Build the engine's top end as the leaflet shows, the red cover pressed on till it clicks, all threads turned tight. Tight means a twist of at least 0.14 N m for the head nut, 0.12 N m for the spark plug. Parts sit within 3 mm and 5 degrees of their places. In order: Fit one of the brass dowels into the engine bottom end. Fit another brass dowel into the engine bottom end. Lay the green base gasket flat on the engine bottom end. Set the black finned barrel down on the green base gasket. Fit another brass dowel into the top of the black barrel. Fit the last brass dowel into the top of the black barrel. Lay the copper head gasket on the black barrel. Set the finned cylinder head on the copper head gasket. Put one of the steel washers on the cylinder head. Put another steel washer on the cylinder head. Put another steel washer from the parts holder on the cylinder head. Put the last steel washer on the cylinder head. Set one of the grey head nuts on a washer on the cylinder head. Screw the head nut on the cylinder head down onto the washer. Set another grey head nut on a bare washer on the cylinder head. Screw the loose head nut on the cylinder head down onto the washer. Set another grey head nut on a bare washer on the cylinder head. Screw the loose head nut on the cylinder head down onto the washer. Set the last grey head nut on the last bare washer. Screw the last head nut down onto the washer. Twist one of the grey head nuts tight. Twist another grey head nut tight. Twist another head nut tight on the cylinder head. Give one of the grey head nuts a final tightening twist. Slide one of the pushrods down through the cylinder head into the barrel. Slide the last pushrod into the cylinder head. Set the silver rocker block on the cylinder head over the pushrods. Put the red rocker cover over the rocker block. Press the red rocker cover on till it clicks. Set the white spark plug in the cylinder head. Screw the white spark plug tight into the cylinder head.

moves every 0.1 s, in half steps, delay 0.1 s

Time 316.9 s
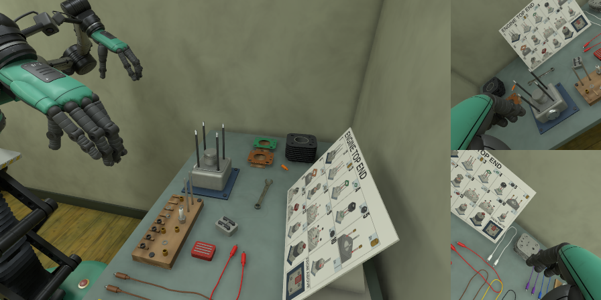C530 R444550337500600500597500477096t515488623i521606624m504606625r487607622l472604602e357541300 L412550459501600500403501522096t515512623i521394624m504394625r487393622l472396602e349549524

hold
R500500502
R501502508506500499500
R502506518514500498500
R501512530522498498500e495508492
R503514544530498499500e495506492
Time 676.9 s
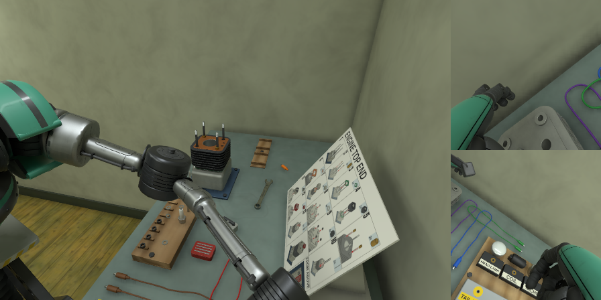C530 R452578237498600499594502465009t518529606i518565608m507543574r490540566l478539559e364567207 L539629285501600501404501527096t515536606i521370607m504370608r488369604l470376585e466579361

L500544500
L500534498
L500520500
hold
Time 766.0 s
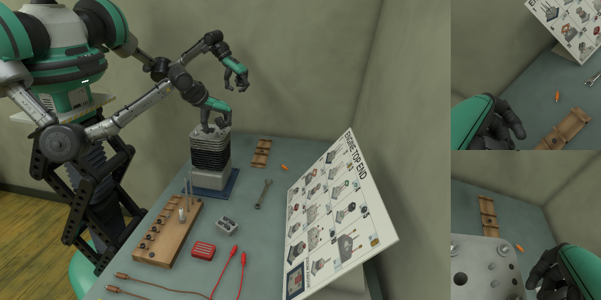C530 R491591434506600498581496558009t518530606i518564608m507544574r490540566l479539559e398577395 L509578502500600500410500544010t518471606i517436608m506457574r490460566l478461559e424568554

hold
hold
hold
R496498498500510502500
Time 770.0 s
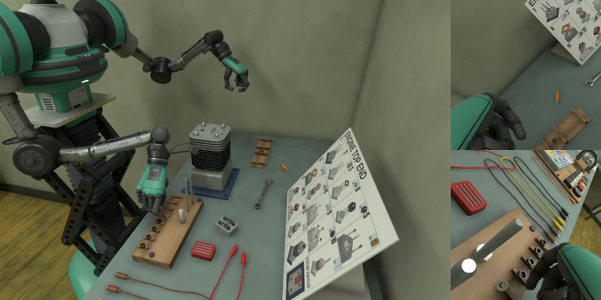C530 R448635394491600500494499400009t518530606i518564608m507544574r490540566l478539560e370590401 L509578502500600500410500544010t518471606i517436608m506457574r490460566l478461559e424568554

hold
R517504494500500498500
R533512488500500496500
R531522489
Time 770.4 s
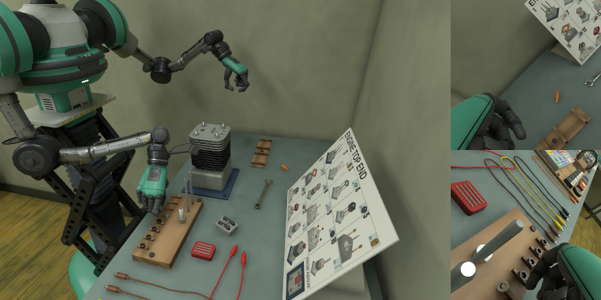C530 R449636394491600500494499400009t518530606i518564608m507544574r490540566l478539560e371590401 L509578502500600500410500544010t518471606i517436608m506457574r490460566l478461559e424568554

R517528492
R508520497
hold
R500500500
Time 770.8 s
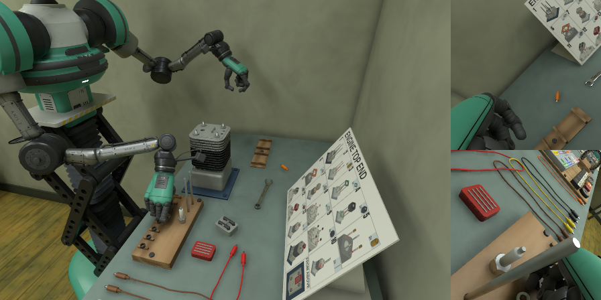C530 R453641392492600500494499400009t518530606i518564608m507544574r490540566l478539560e374589402 L509578502500600500410500544010t518471606i517436608m506457574r490460566l478461559e424568554

hold
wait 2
R500502500
hold
hold
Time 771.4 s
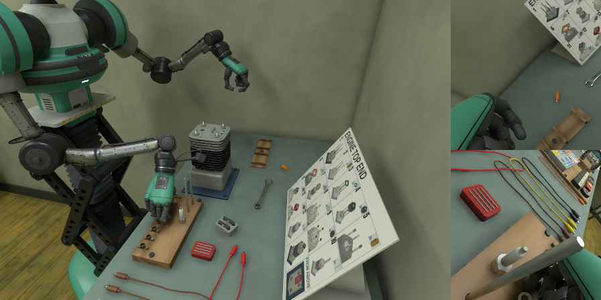C530 R453641392492600500494499400009t518530606i518564608m507544574r490540566l478539560e374589402 L509578502500600500410500544010t518471606i517436608m506457574r490460566l478461559e424568554

Rt500503500i500497500
Rt500505500i501495500
Ri501495500
Ri501495500
Ri500497500
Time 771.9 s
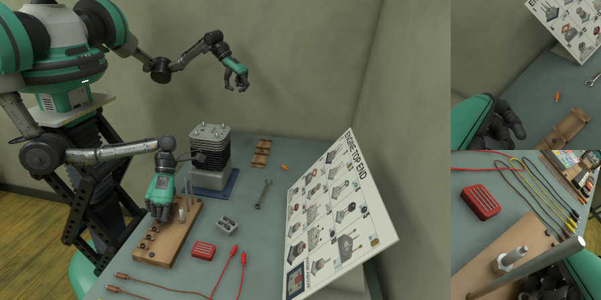C530 R453641392492600500494499400003t518534606i518560608m507544574r490540566l478539560e375589402 L509578502500600500410500544010t518471606i517436608m506457574r490460566l478461559e424568554

Rt500499499i500498498
Rt500501498i500496497m500500497r500500497l501500497
Rt500500499i500497498
Ri500498499m500500497r500500497
